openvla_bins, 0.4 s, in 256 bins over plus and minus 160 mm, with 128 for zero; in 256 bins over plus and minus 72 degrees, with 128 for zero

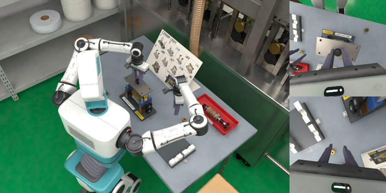R 193 82 1653, -1 64 77, -5 -77 64, 46. L -42 -92 1633, 0 63 78, -84 -42 34, 29. Base. Camera 1422, 0 -64 -77

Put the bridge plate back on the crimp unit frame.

167 156 142 128 111 107 92 129 134 134 128 128 128 38 128 128 128
